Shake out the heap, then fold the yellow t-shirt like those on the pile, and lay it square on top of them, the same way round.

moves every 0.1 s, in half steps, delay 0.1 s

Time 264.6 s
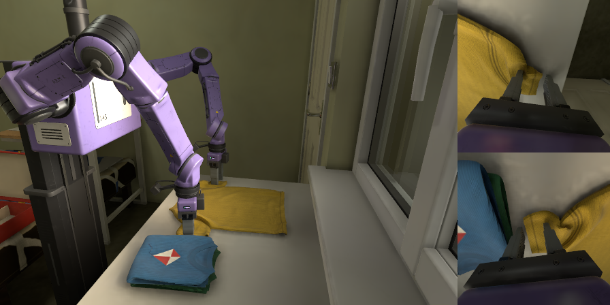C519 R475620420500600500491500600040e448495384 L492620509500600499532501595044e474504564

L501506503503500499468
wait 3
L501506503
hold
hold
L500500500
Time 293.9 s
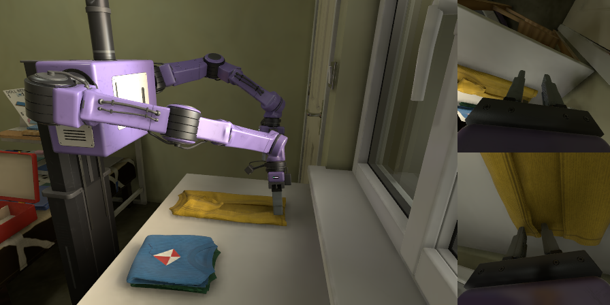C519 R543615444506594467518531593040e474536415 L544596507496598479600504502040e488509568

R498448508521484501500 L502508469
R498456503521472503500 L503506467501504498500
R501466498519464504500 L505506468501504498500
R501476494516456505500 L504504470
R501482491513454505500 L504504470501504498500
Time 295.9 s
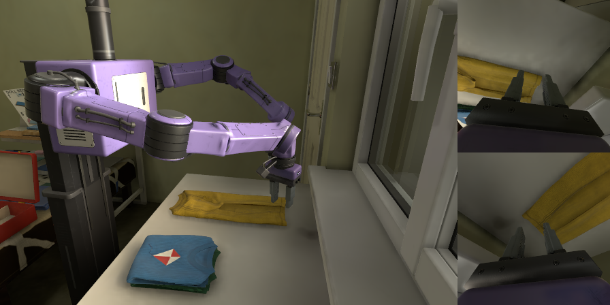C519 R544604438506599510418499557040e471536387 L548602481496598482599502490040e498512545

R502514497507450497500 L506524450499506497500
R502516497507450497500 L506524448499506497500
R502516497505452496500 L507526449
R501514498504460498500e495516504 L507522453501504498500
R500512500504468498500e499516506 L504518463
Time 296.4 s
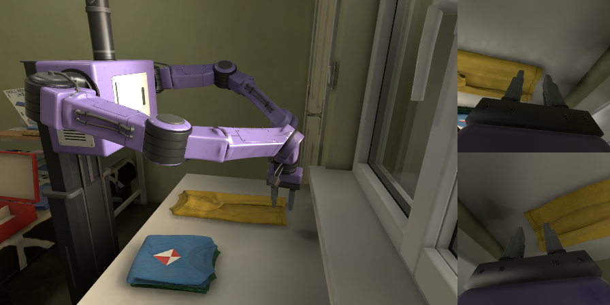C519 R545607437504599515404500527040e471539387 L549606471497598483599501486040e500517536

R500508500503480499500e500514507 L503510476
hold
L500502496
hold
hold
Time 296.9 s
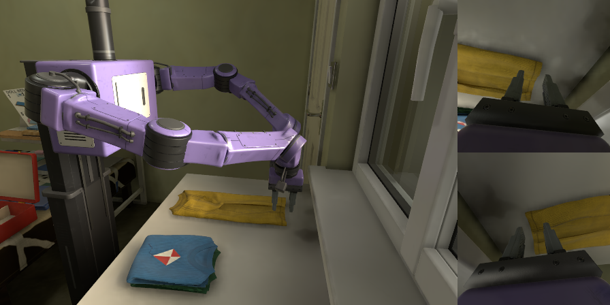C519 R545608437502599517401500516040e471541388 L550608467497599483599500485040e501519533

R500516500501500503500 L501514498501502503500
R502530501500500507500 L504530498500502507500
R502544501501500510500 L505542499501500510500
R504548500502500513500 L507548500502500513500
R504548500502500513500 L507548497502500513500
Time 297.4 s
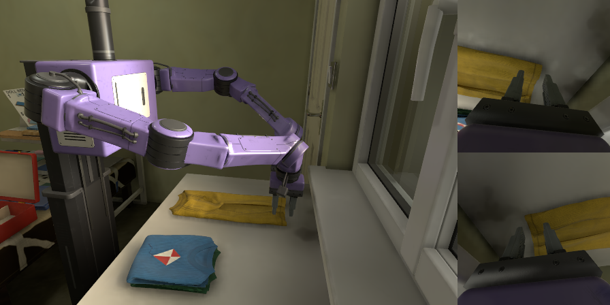C519 R545614437498598518401495516040e471543393 L551614466492598484599505485040e501524529

R503546499503500511500 L504546498502500513500
R500532500502500508500 L502532497
R501518498 L501518498
hold
R500504500
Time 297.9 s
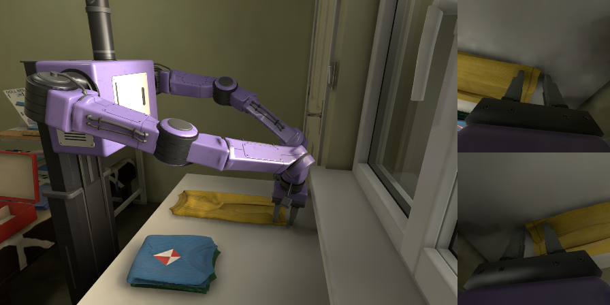C519 R545620437493598519402490515040e472544403 L551619466487598484598511485040e500530523

hold
hold
R500504500500500500461 L500504500500500500460
R500506500
L500506500
R500504500
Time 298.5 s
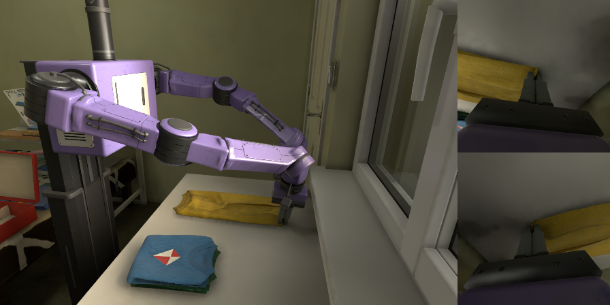C519 R545620437493598519402490515003e472544403 L551620466487598484598510485004e500530523

hold
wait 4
R498492499499500497500 L500494500501500498500
R496478500499500495500 L497480501500500496500
R490458501498500492500e492488428 L490460501499500490500
R482438503498500487500e490484415 L482440503498500487500e504440556
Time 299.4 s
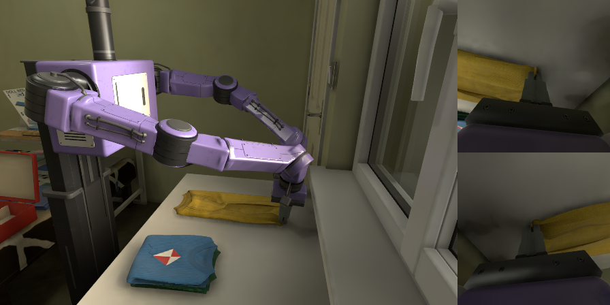C519 R545618437495598518402492516003e472543397 L551617466489598484598509485004e500527526

R472428504498500485500 L473430507498500485500
R464426506498500485500 L465426507498500485500
R458430508498500485500 L458430508498500485500
R453434509498500485500 L454434507498500485500
R450438510498500485500e476474435 L450438510498500485500
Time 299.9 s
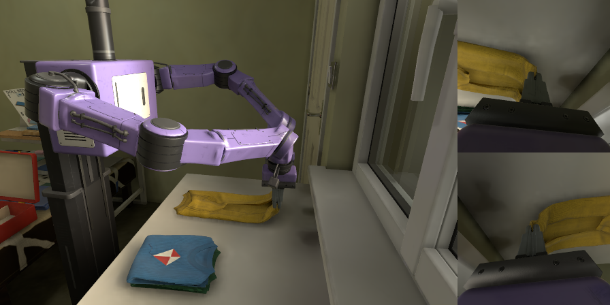C519 R539604438506599516401504516003e468538380 L544604467500599483599497485004e500512538

R444442511498500487500e475478441 L445440509497500486500
R443444510498498487500 L442444512497500486500
R441448509498498487500 L440448511498500487500e476446544
R445458509497500489500 L445458509498502487500
R455468508499500490500 L456468507
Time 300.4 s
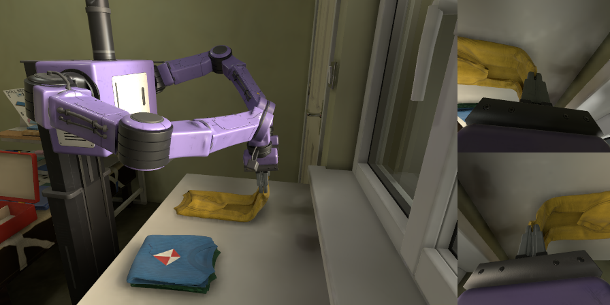C519 R528593440516598515402513515003e464533369 L533593469510598481598487485004e495500547

R471482506 L471482506499500495500
hold
hold
hold
hold
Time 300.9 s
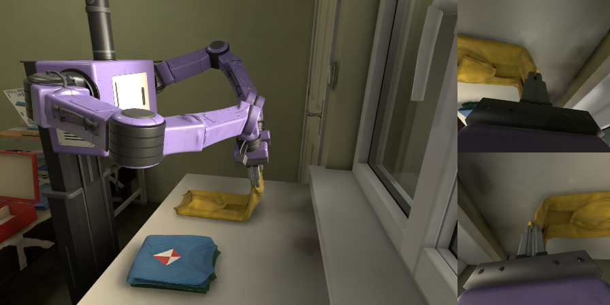C519 R524590441518597515402516515003e463531367 L530590470512597480598485485004e494498549

B499500500
B491500500
L500498500 B477500500
B463500500
L490492501 B457500500
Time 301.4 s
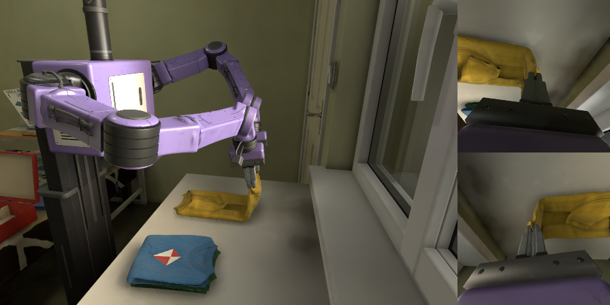C519 R517591443517597515402515515003e454532368 L522591472511597481598486485004e485498551

B461500500
B474500500
hold
hold
hold
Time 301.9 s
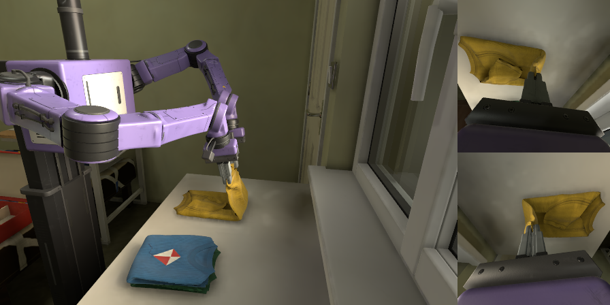C519 R504590445518597515402516515003e443531371 L510590474512597480598485485004e474497553

hold
hold
hold
hold
hold
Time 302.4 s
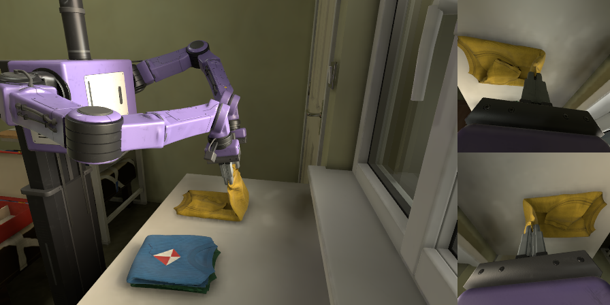C519 R504590445518597515402516515003e443531371 L510590474512597480598485485004e474497553

hold
hold
R486498503499500497500 L487498502499500497500
R475502503499500495500 L475502503500500493500
R456506507499500490500 L458506508499500490500
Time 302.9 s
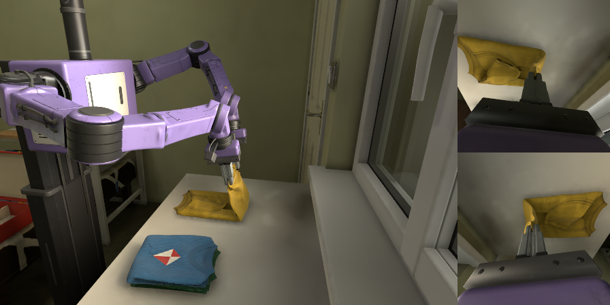C519 R503590445519597515403517515003e443531370 L509590474513597480598484485004e474497553

R444508508498500487500 L443508510499500486500
R433512511498500485500e477508472 L435512512498500485500e486476512
R432514513498500485500e478512475 L430516512499502483500e489480507
R432520513498500485500e478516478 L432520513498502485500
R435524512498500485500e481516482 L435524512498502485500
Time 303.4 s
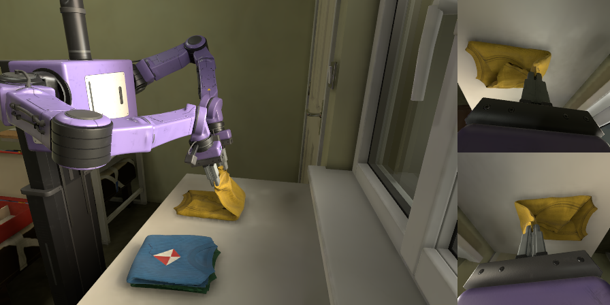C519 R491593447529595513405527515003e438533365 L497593476523595479595473485004e471492555

R437530511498500485500 L436530513498500485500
R437536511498500485500 L437534511498500485500
R439540512498500485500 L438540510498500485500
R442544512497500486500 L441544509497500486500
R444548511497500486500e488538500 L443548510497500486500
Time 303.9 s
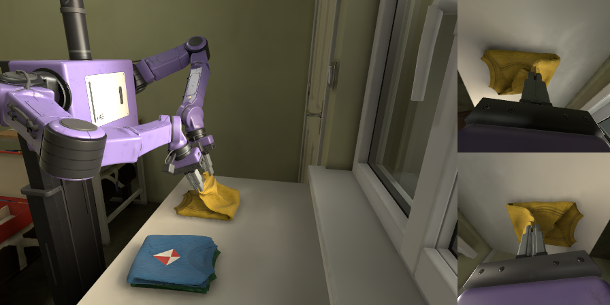C519 R479600449539592511408537514003e436536363 L485600479533592478592463485004e473495554

R447550510498500487500 L447550510497500486500
R449552511498500487500 L450552510497500486500
R453552509498500487500 L453552509498500487500
R460548509499500490500 L459546506497500489500
R468538507498500492500 L469538505498500492500
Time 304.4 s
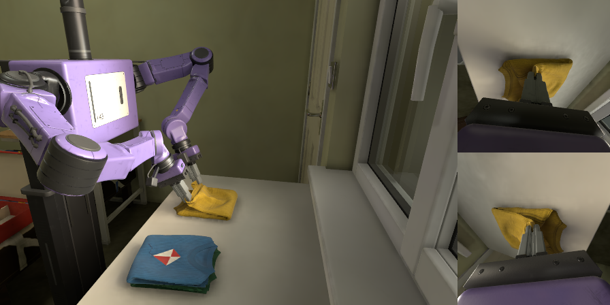C519 R469610451546588510412545514003e434544364 L475610480541588477588455486004e477506551

R479524504 L480524502
R490512501499498497500
L495504501
hold
hold
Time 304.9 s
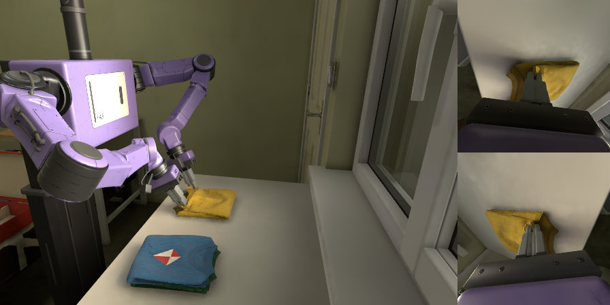C519 R467613452548587510413547513003e433546365 L472613481543587476588454486004e478510550

R500500500
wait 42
R495504501 L496504500499500497500
R490508501499500497500 L491508499
R486510501 L488510500
R486512501500502496500 L487510502499500497500
L490508501499500497500
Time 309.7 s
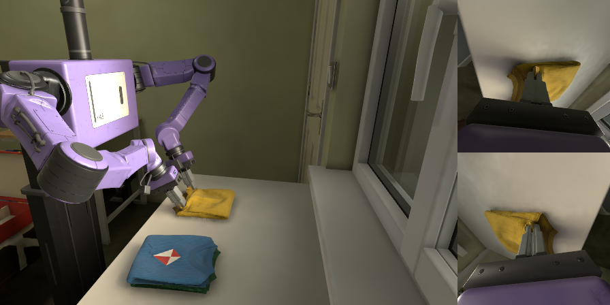C519 R465614452549587510413547513003e433547365 L471614481543587476587453487004e479512549

hold
R497502501500500500500
hold
hold
hold
R500498500500500500540 L500500500500500500539
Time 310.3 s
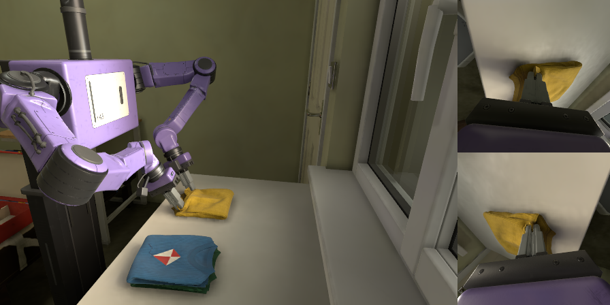C519 R464615452550586510413548514003e433548365 L470615481544586475587452487004e479513549

Re497506498
hold
hold
hold
hold
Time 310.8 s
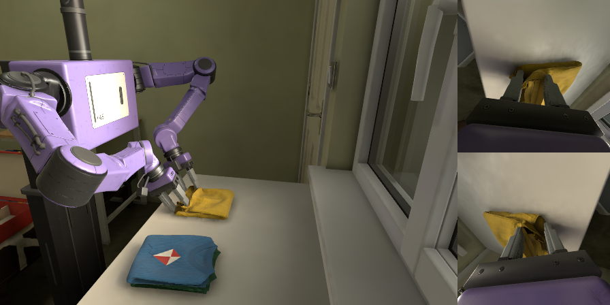C519 R464615452550586510413548514043e432549365 L470615481544586475587452487043e479513549

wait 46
R497490501501500503500 L497490501501500503500
R493478500500500507500 L492478502502500508500
R493464500502500515500 L492464502502500515500
R495458501503500523500 L493458503505500524500
R503456499504500528500 L502456501504500528500
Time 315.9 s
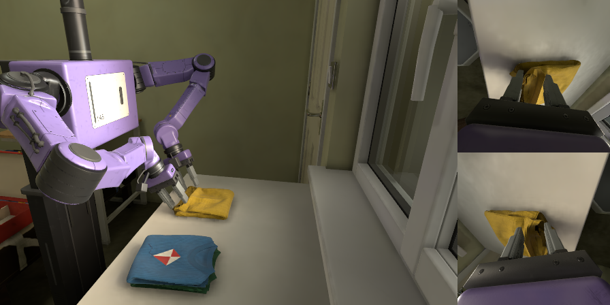C519 R463611452544589511411542514043e433546364 L469611481538589477590458486043e477507551

R510460499505500531500 L511458497505500531500e477434523
R515468498504500528500 L516468496504500528500
R518478497505500524500 L517476494503500523500
R513486498502500515500 L512486496502500515500
R510494499502500508500e498502499
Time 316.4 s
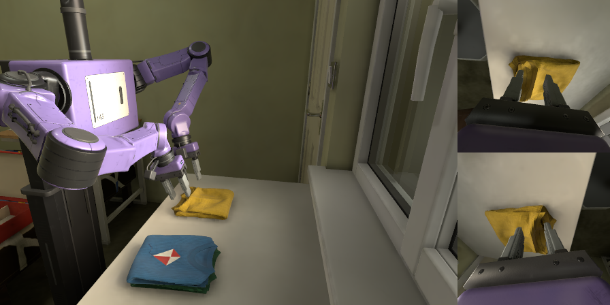C519 R466605452528595513404526515043e435539363 L472605481522595479596474485043e474497554

Re498504499
hold
R500500500
hold
R500500500500500500509 L502502501500500500510
R503506499498500503500 L504508500501500503500
